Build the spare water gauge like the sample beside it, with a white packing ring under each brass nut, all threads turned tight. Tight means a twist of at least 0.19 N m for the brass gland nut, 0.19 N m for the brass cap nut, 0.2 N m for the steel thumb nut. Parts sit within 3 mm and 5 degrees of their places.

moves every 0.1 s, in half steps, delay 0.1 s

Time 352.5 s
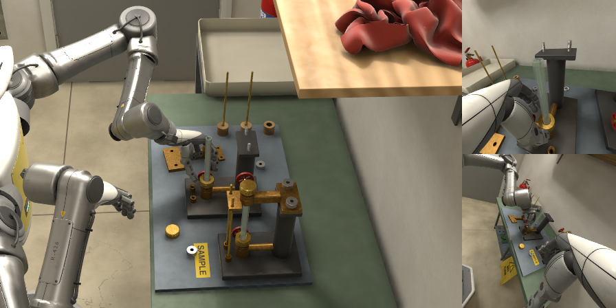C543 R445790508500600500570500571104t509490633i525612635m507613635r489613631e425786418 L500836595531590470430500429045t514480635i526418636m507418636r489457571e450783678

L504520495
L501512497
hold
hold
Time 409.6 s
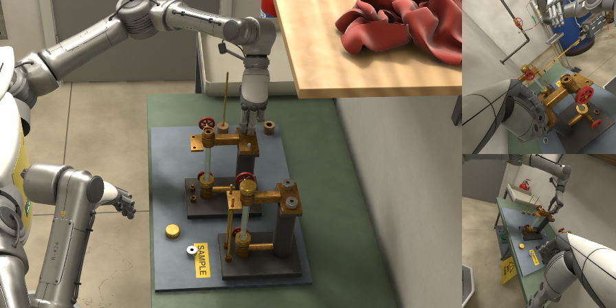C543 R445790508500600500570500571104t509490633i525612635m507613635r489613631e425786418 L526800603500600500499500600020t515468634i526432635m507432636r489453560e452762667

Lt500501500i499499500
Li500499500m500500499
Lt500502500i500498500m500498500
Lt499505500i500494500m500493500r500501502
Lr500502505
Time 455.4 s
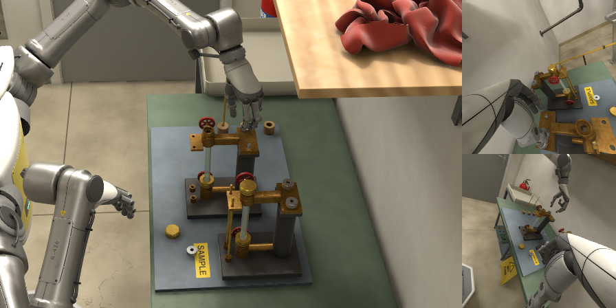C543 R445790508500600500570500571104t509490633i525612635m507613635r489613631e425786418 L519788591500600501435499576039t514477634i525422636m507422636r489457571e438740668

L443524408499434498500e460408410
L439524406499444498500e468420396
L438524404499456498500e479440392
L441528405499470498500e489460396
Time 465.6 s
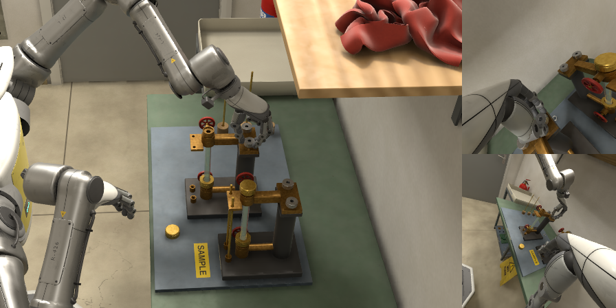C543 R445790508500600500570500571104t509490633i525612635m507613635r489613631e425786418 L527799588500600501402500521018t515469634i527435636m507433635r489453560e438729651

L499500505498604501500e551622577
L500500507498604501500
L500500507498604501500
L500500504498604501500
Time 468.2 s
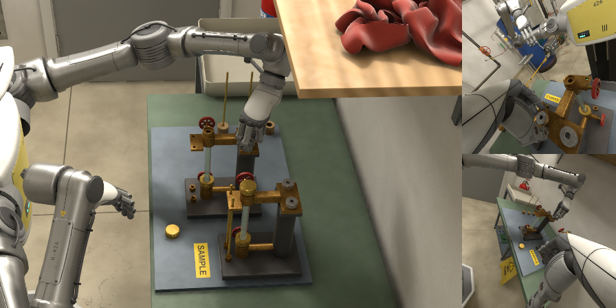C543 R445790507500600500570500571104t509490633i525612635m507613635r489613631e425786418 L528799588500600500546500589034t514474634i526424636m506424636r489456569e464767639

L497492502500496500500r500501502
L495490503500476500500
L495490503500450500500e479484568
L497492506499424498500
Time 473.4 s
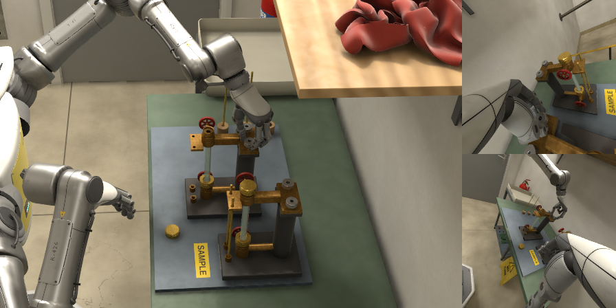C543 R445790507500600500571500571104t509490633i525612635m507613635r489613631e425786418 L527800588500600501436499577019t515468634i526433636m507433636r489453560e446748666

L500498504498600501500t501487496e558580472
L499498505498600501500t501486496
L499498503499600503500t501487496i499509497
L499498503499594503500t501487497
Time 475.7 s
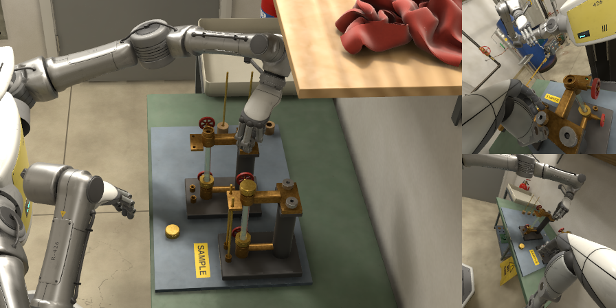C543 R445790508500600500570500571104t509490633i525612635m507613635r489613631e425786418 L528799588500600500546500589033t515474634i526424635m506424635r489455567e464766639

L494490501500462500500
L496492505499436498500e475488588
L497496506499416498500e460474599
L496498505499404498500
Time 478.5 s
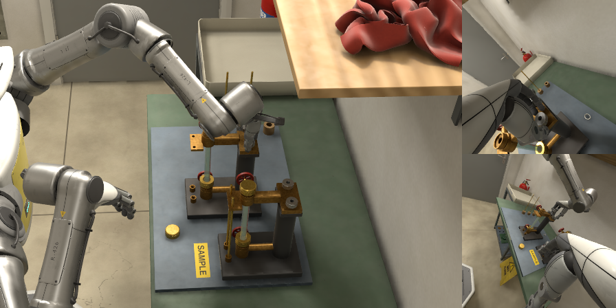C543 R445790507500600500570500571104t509490633i525612635m507613635r489613631e425786418 L527800588500600500486500401029t515472634i526427635m506427635r489456571e448734610

Li500504500m501505500
Lt500501500i500504500m500505500
Li500504500m499500500
Li500504500
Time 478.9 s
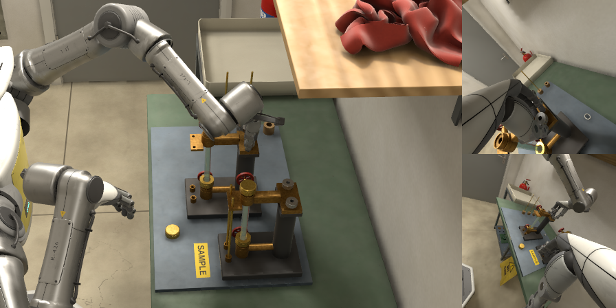C543 R445790507500600500570500571104t509490633i525612635m507613635r489613631e425786418 L527800588500600500486500401023t515471634i526432635m507432636r489456571e448734610

Li500504500
Lt500497500i499500500m500502500
Lt501492499i499502499m500505499r500500498
Lt501493499r500500497
L497498502500512500500t500493498i499503499m500504498r500500497
L498498504500538500500t500492498i499504499m500505498r500500497e486480524
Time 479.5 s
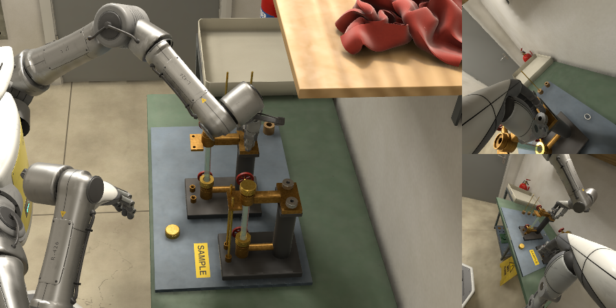C543 R445790507500600500570500571104t509490633i525612635m507613635r489613631e425786418 L527800588500600500484500401021t515470634i526433635m506433636r489456569e448734610

L498498504500564500500t500491498r500500497
L498498504499582498500t500491498r500500497
L498498504499594498500t500490497i499505498r500500497
L498498504499600498500t500488497m500505498r500499497e479486604
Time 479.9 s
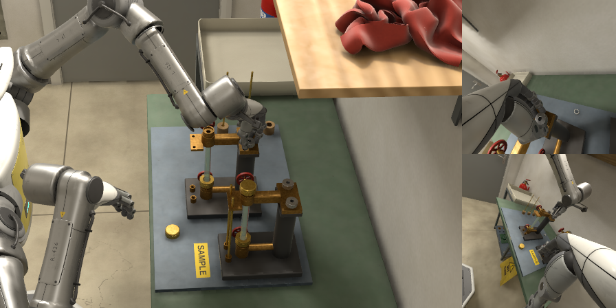C543 R445790507500600500570500571104t509490633i525612635m507613635r489613631e425786418 L528800588500600500438500422020t515469634i525434635m506434635r490456565e444727621

L498498504498600501500t500487496i499506498m500506497r500499497
L496498505498598501500t500487497r500499497e490516607
L498498504497598499500t500488497
L498498504497600499500t500488497r499499498
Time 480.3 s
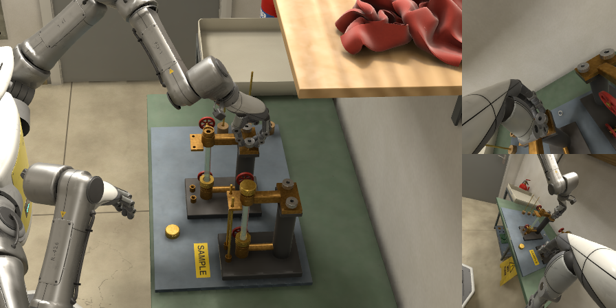C543 R445790507500600500570500571104t509490633i525612635m507613635r489613631e425786418 L527800588500600501401500485019t515469634i525434635m506433635r489455562e440727643

L498498504497600499500t500488497m500506498r499498499e507552581
L499498505497598499500t500488497
L499496505498598501500t500488497
L499496505498600501500t499488497
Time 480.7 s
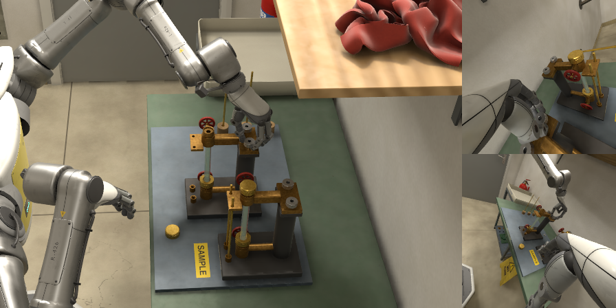C543 R445790507500600500570500571104t509490633i525612635m507613635r489613631e425786418 L527800588500600501423499563019t515468634i526433635m506433635r489453560e443741663

L500498504498600501500t499489497
L500498504498600501500t499489497e559586475
L500496504498600501500t499489497
L499498503499600503500t499489497
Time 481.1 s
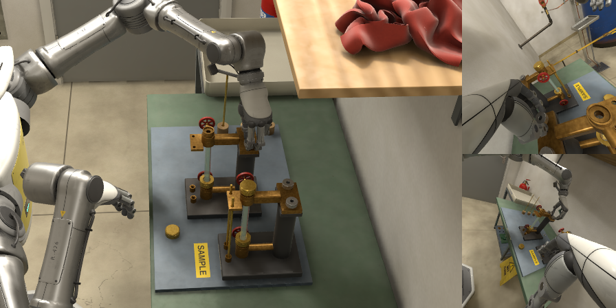C543 R445790508500600500571500571104t509490633i525612635m507613635r489613631e425786418 L527800588501600501477499597019t516468634i526433635m506433635r488453560e451756663

L498498504499592503500t499489497e555542395
L498498504499578503500t499489497
L498498504501558502500t499490497m500507497
L496498505501528502500t499490497
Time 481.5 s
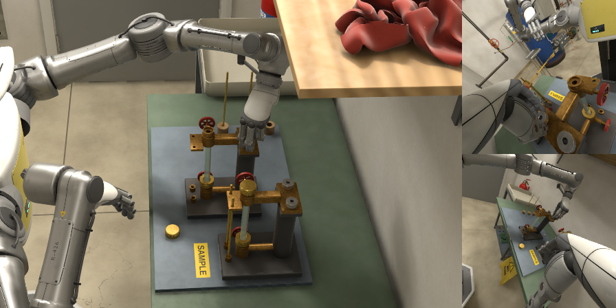C543 R445790507500600500570500571104t509490633i525612635m507613635r489613631e425786418 L528800588501600500539500592019t516468634i526432635m506433635r488453560e462765645

Lt498490497
L496498505t498490497
L496498505500500500500t498490497
Lt498490497
Lt498490497
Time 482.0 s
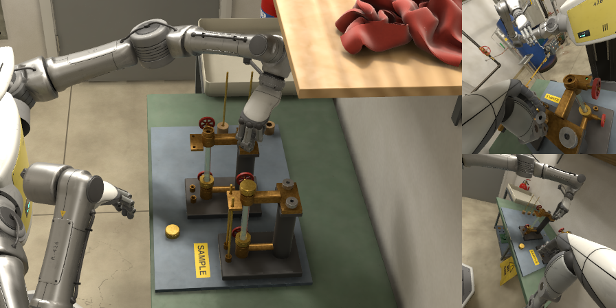C543 R445790507500600500570500571104t509490633i525612635m507613635r489613631e425786418 L527800588500600500546500589019t516468634i526432635m507433635r488453560e463766640

Lt499494499i499504499m500504499
L498496504t500499500i500501500m500501500
Lt500501500i500499500m500499500
hold
Lt500501499i500500499m500499499
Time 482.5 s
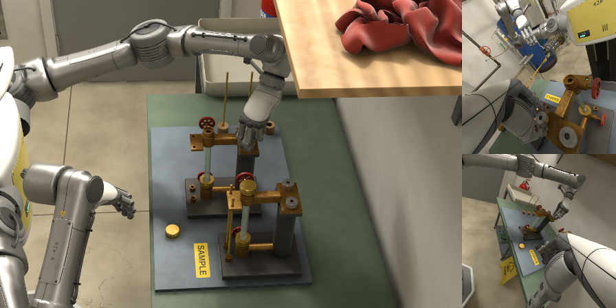C543 R445790507500600500570500571104t509490633i525612635m507613635r489613631e425786418 L528800588500600500546500589022t515469634i526430636m507431636r488453560e464766639

Lt500502500i500499500
Lt499505500i500496499m500496499
Li499494500m500493500r500502505
Lt500503501i499496500r501503507
Lm500497500r501503507
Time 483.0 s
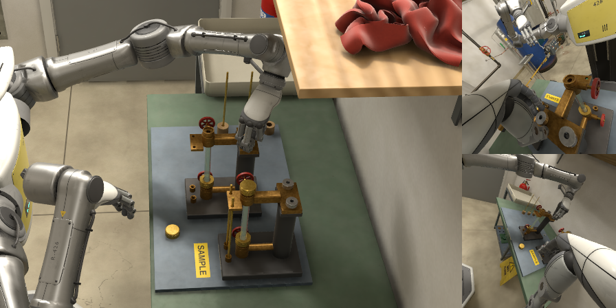C543 R445790508500600500570500571104t509490633i525612635m507613635r489613631e425786418 L528800588500600500546500589032t515473634i526425635m507426635r489454563e464766639

L497496502r500501506
L497492502m500501500
L496490500500488500500r500500503
L496490500500462500500e487488549
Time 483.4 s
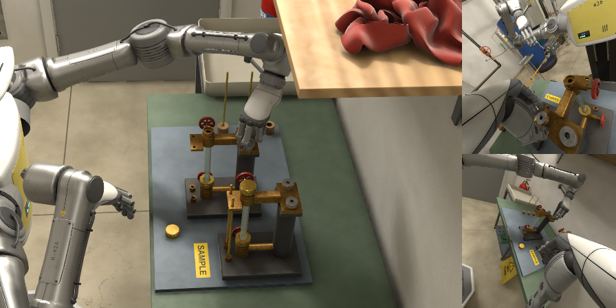C543 R445790507500600500570500571104t509490633i525612635m507613635r489613631e425786418 L528799588500600500545500589033t515474634i525425635m507424635r489456570e464765639

L496492505500436500500e472480583
L494494506499416498500e461470596
L495498503499406498500e448460590
L496498500497402499500
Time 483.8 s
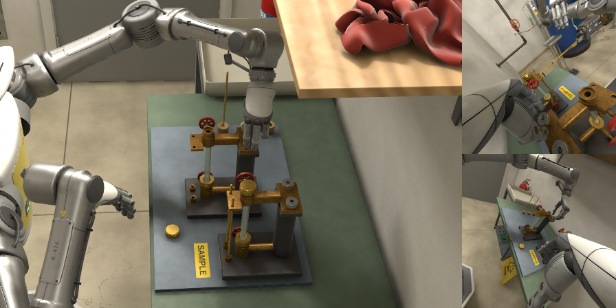C543 R445790508500600500570500571104t509490633i525612635m507613635r489613631e425786418 L528798588500600501495499600033t515474634i525425635m507425635r489456571e457761655

L496498500496400498500
L497498502498400497500e443414514
L497498502499402498500
L496498500499402498500
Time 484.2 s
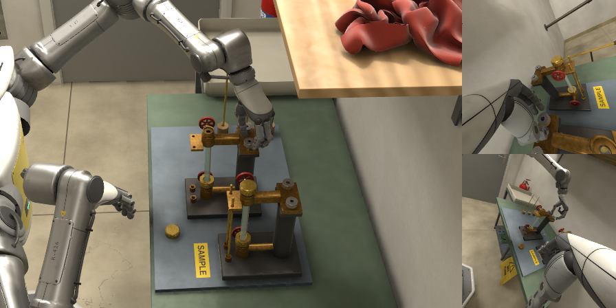C543 R445790508500600500570500571104t509490633i525612635m507613635r489613631e425786418 L528798588499600501429499570033t515474634i525425635m507425635r489456571e445746664

L496498500499400498500e467418434
L497498502501400497500
L498498501501400497500
L499498503501400497500e503464397
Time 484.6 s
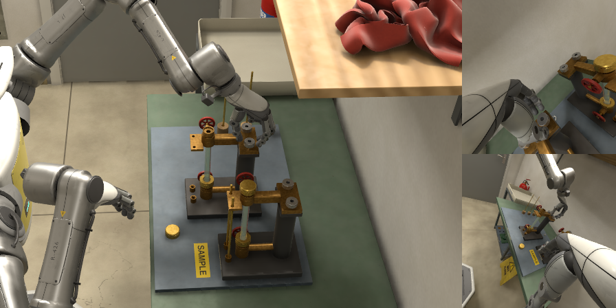C543 R445790507500600500570500571104t509490633i525612635m507613635r489613631e425786418 L527798588499600500400499503033t515474634i525425635m507425635r489456571e438728652

L499498503502400499500
L498496501502400499500e515492381
L497498502502400499500
L497498502504400500500
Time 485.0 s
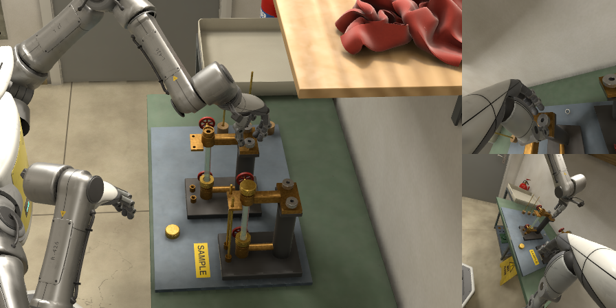C543 R445790507500600500570500571104t509490633i525612635m507613635r489613631e425786418 L528798588500600498431499428033t515474634i525425635m507425635r489456571e440723624

L497502502503406501500
L497510499503420501500e534550414
L497512502503444501500e526544437
L496506500503474501500
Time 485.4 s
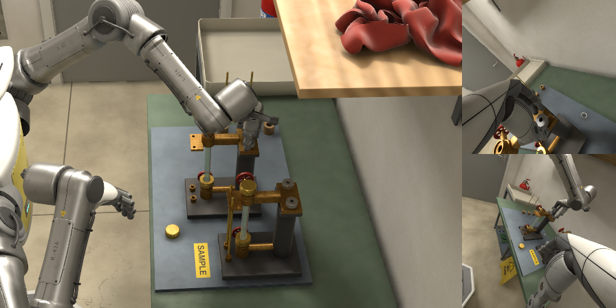C543 R445790507500600500571500571104t509490633i525612635m507613635r489613631e425785418 L528800588500600499479500402033t515474634i525425635m507425635r489456571e445730611

hold
L495498503500498500500
hold
hold
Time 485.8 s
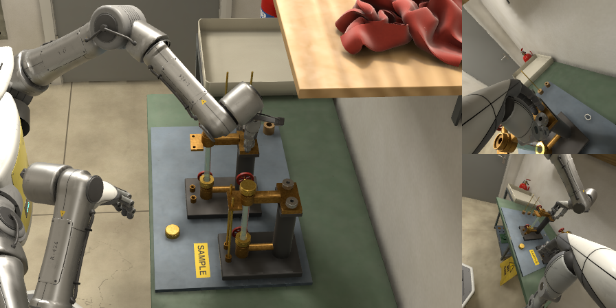C543 R445790508500600500570500571104t509490633i525612635m507613635r489613631e424785418 L527800588500600500486500401033t515474634i525425635m507425635r489456571e447732607

Lt501496500i501503500m500503500
Lt501494500i501505500m500505500
Li500505500m500505500
Lt500500499i500505500m500505500
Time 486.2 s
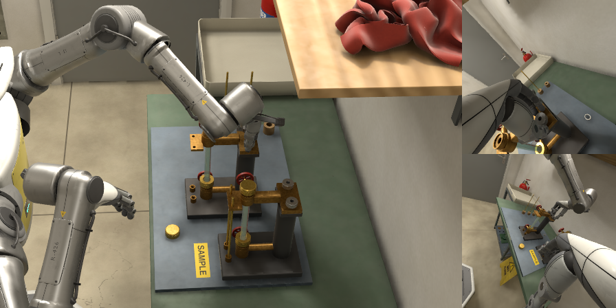C543 R445790507500600500570500571104t509490633i525612635m507613635r489613631e425786418 L527800588500600500486500401026t515471635i526428635m507428635r489456571e447732607

Li500505500m500505500
Li500505500m500505500
Li500505500m500501500
Lt500500501i500501500m500501500
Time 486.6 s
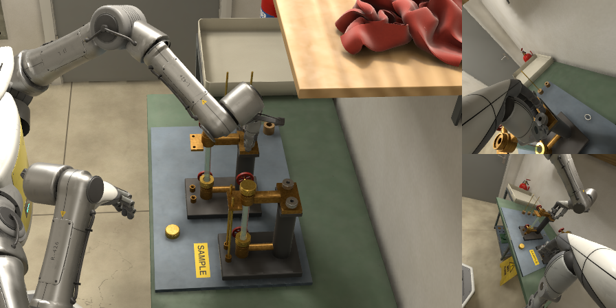C543 R445790508500600500570500571104t509490633i525612635m507613635r489613631e425785418 L527800588500600500486500401023t515472634i526433636m507433636r489456571e447732607

Lt500494499i499502499m500503498r500500499
Lt501489498i499504498m500505498r500500497
L498498501500514500500t501491498
L497498502500538500500t500491498m500505498r500500497
L497498502500564500500t500492498r500500497
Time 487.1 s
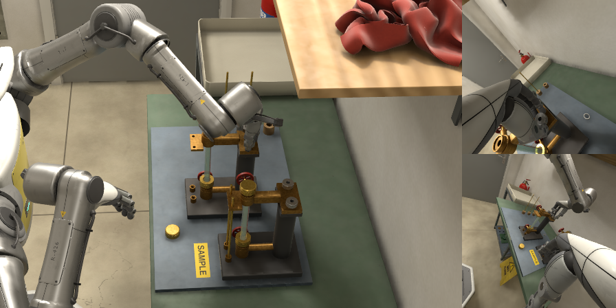C543 R445790507500600500570500571104t509490633i525612635m507613635r489613631e425786418 L528800588500600500478500402020t515470634i526434635m507433635r489456568e446732608

L498498504499584498500t500492498i499505499r500500497e473462573
L498498504499594498500t500490498m500506498r500500497
L497498502498598501500t501488497i499505498r500499497
L497498502498600501500t501487497i499507498m500506498r500499497e487498609
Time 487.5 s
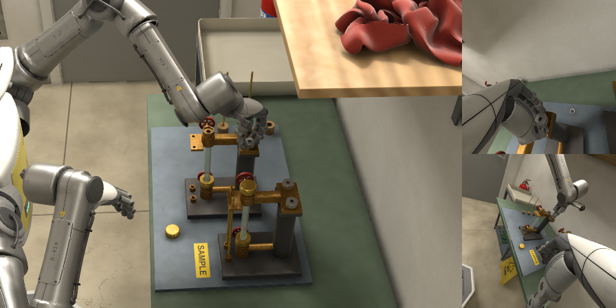C543 R445790507500600500570500571104t509490633i525612635m507613635r489613631e425786418 L528800588500600501424501434020t515470634i526434636m507434635r489456565e440724623

L498498504497600499500t501488497m500507497r500499497
L495498503497598499500t500488497
L496498505498598501500t500488497r500499498e503542597
L498498504498600501500t500488497
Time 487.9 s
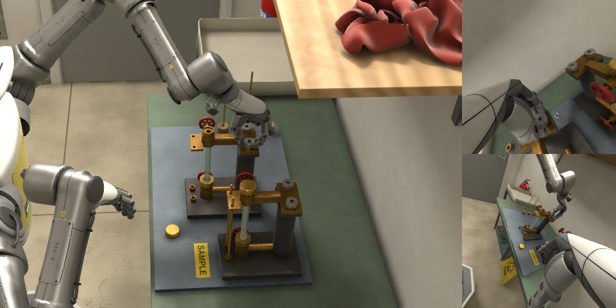C543 R445790508500600500570500571104t509490633i525612635m507613635r489613631e425786418 L527800588500600501400500503020t515469634i526434636m507433635r489455561e438726646

L498498504497600499500t500489497r500498499
L499498505497598499500t500488497
L499498505498598501500t500488496
L499498505498600501500t500489497e556596509
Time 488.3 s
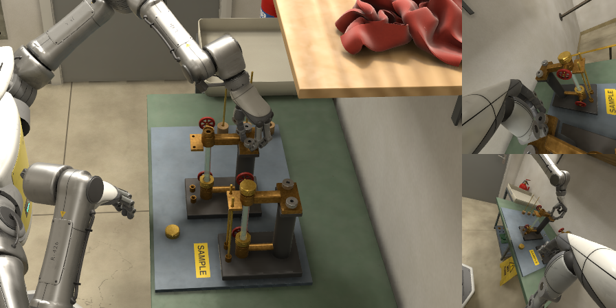C543 R445790507500600500571500571104t509490633i525612635m507613635r489613631e425786418 L527800588501600501429500570020t515469634i526434636m507433635r489453560e442740663

L499498505498600501500t500489497
L498498504499600503500t500489497i498508497
L498498504499600503500t500489497e564560415
L498498504499592503500t500490497i498509497
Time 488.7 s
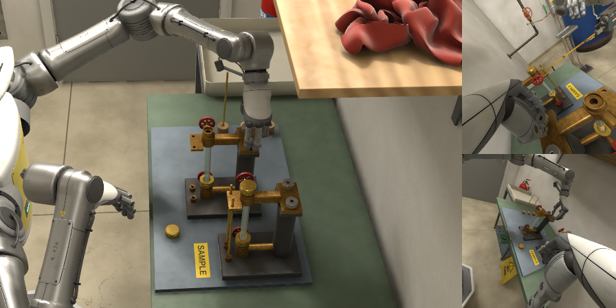C543 R445790507500600500571500571104t509490633i525612635m507613635r489613631e425786418 L528800588501600501496500600019t515469633i526433636m507434635r489453560e454759660

L496498505501580502500t500490497
L496498505501558502500t500490498i498510497
L496498505501528502500t500491498
Lt500490498
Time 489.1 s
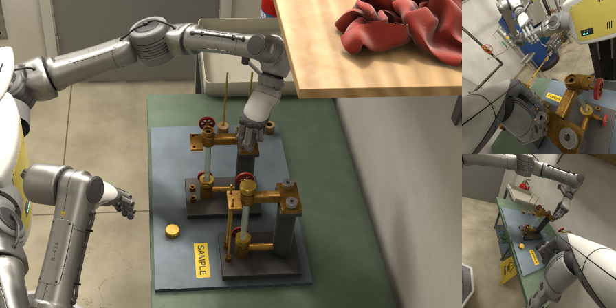C543 R445790507500600500570500571104t509490633i525612635m507613635r489613631e425786418 L528800588501600499545500589019t516468633i526432636m507434635r489453560e463765642

Lt500490498
L497498506501500502500t500490498
L496498505t500490497
Lt500490497
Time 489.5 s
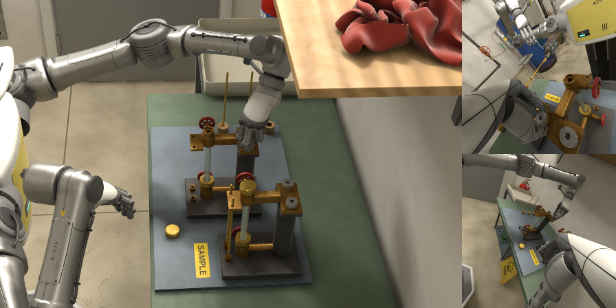C543 R445790507500600500570500571104t509490633i525612635m507613635r489613631e425786418 L528800588501600500546500589019t516468634i526432636m507434635r489453560e463765639

Lt500495499i499506499m500504499
Lt500499500i500501500m500501500
Lt500501500i500499500m500499500
L496498505
L496498505t500501500i500499499m500499499
Lt500501500
Lt499504500i500496499m500496499
Lt499505500i499493499m500493499r500502505
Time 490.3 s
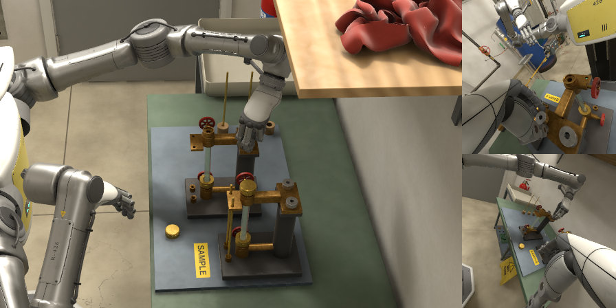C543 R445790507500600500570500571104t509490633i525612635m507613635r489613631e425786418 L528800588500600500546500589024t515470634i527429636m507430635r489453560e463765639

Lt499503500i499495500m500493500r500503507
Lm500497500r500503507
L497496502i500501500r500501506
L497492502i500501500m500501500
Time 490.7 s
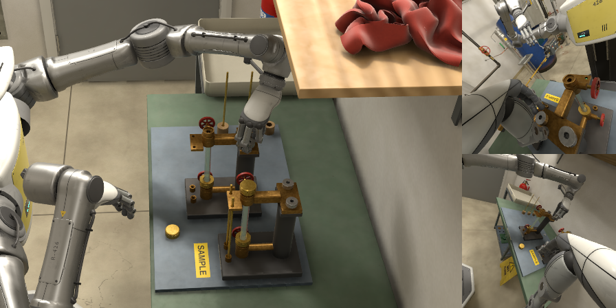C543 R445790508500600500570500571104t509490633i525612635m507613635r489613631e425786418 L528800588500600500546500589034t515474634i526424635m507424635r489456567e463765639

L496490500500488500500r500500503
L496490500500462500500e484488548
L496492505499436498500e473480585
L497496506499416498500e457470598
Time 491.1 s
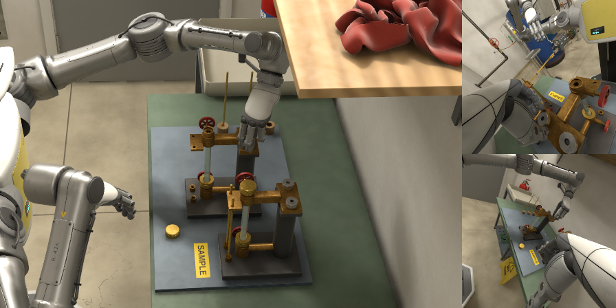C543 R445790507500600500570500571104t509490633i525612635m507613635r489613631e425786418 L528798588500600501528499596033t515474634i526425635m507425635r489456571e462764644

L496498505499404498500
L494498501497400499500e442442568
L496498500496400498500
L497498499498400497500
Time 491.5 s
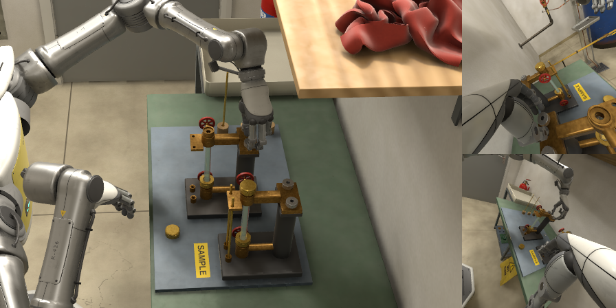C543 R445790508500600500570500571104t509490633i525612635m507613635r489613631e425786418 L528798588499600501459499591033t515474634i526425635m507425635r489456571e451754662

L496498500499402498500e448404477
L497498502499402498500
L497498502499402498500
L497498502501400497500e477430412
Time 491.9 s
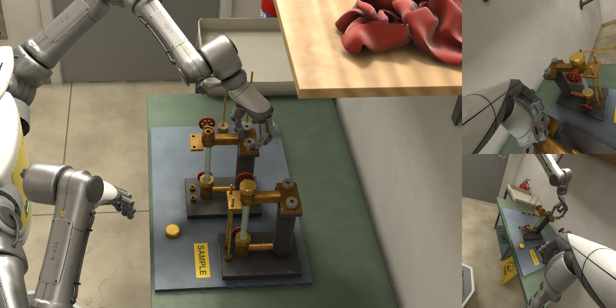C543 R445790507500600500570500571104t509490633i525612635m507613635r489613631e425786418 L527798588499600500408499539033t515474634i526425635m507425635r489456571e439734659

L499498503501400497500
L499498503501400497500e499464390
L499500503502400499500
L499498503503400498500e514496379
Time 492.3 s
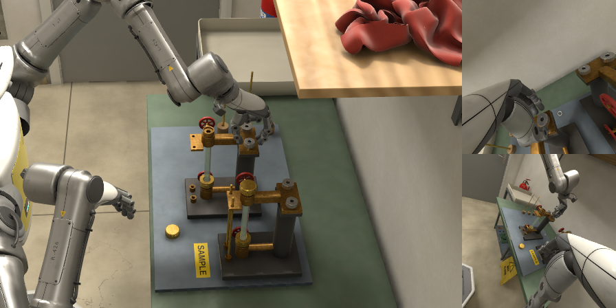C543 R445790507500600500570500571104t509490633i525612635m507613635r489613631e425786418 L527798588500600498409499458033t515474634i526425635m507425635r489456571e437721633

L498498504503400498500
L497496502503400501500
L496502500503406501500e535546397
L497510499503422501500
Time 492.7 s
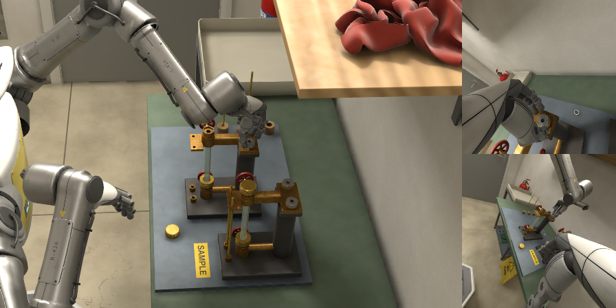C543 R445790507500600500570500571104t509490633i525612635m507613635r489613631e425785418 L527798588500600499454499411033t515474634i526425635m507425635r489456571e440724616

L497512502503444501500
L497508502501472502500
hold
hold
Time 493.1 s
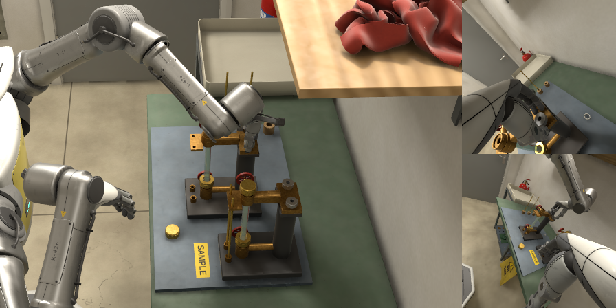C543 R445790507500600500570500571104t509490633i525612635m507613635r489613631e425785418 L528801588500600500486500401033t515474634i526425635m507425635r489456571e446731605

hold
Lt500498500i500503500m500502500
Lt501497500i500504500m500504500
Lt501497500i500505500m500504500
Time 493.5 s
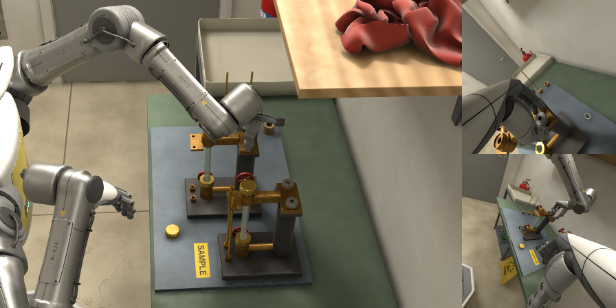C543 R445790507500600500570500571104t509490633i525612635m507613635r489613631e425786418 L527800588500600500485500401031t515473634i526426635m507426635r489456571e446732605

Lt500497500i500505500m500504500
Lt500497500i500505500m500504500
Lt500502500i500505500m500504500
Li500505500m500504500
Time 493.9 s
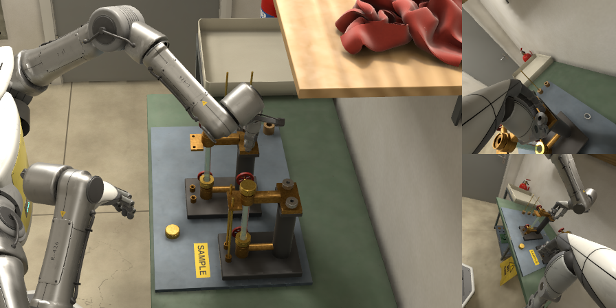C543 R445790507500600500570500571104t509490633i525612635m507613635r489613631e425785418 L527800588500600500485500401023t515470634i526432635m507431635r489456571e446732605

Lt500499500i500501500m499500500
L497498502t501492499i499502499m500502499r500500499
Lt501487497i499504498m500504498r500500497
L497498502501512497500t501486497i499506498m500506498
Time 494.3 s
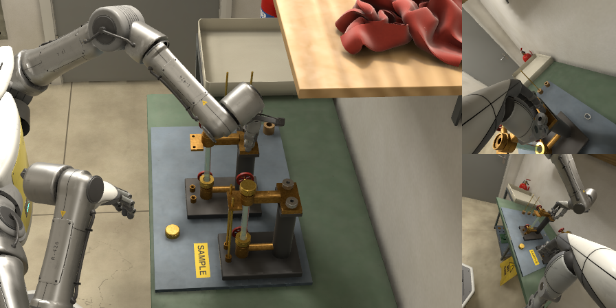C543 R445790507500600500570500571104t509490633i525612635m507613635r489613631e425786418 L527800588500600500485500401020t515469634i526433635m507432635r489456570e446732605

L498498504499538498500t501487497i499507498r500500497
L498498504500562500500t500489498r500500497e477466545
L498498504500582500500t500491498i499506499m500504499r500500497
L498498504500596500500t500489497i499506498m500504498r500500497
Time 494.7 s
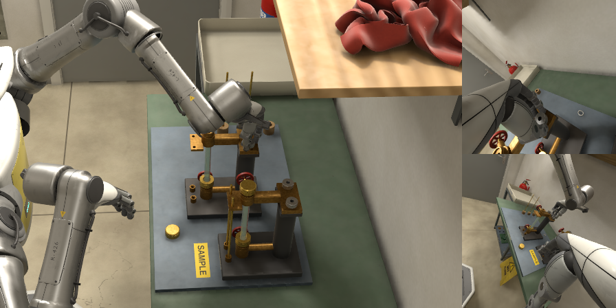C543 R445790507500600500570500571104t509490633i525612635m507613635r489613631e425785418 L528800588500600500445500416020t515469634i526434635m507433635r489456566e441724615

L498498504500600500500t501487496m500505498r500499497e478478602
L498498504497598499500t501486496r500499497
L498498504497598499500t501486496i499506498r500499497e492510611
L498498504497600499500t500486497r500499498
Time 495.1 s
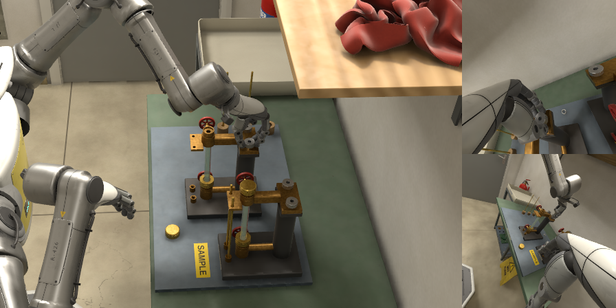C543 R445790507500600500570500571104t509490633i525612635m507613635r489613631e425786418 L527801588500600501406500466019t515469634i526434635m507433635r489455563e437722632

L496498505498600501500t500487497e506542603
L498498504498600501500t500487497r500499499
L499498505497598499500t500488497i498508498m499506498r500499499
L499498505497598499500t500488497
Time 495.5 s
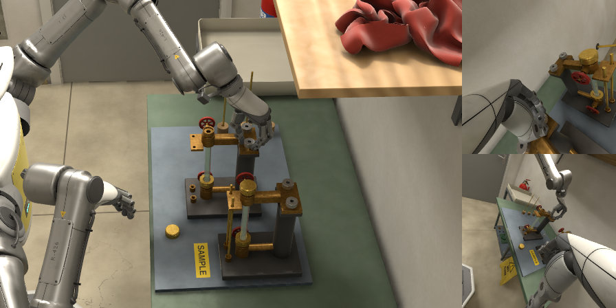C543 R445790507500600500570500571104t509490633i525612635m507613635r489613631e425786418 L527801588500600501408499540019t515468634i526434635m507433635r489454561e438729653

L500498504498600501500t500488496
L500498504498600501500t500488496m500506497e559602515
L500498504498600501500t500487496i499508497
L500498504499600503500t500487497
